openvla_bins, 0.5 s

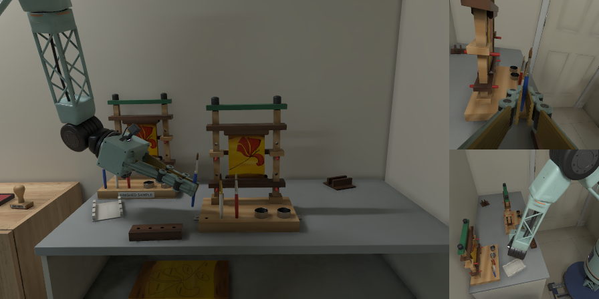R -95 97 862, 89 43 -15, -25 18 -95, 8. Base. Camera 402, -2 -97 -23

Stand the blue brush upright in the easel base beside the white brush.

149 145 122 130 137 110 1 128 128 128
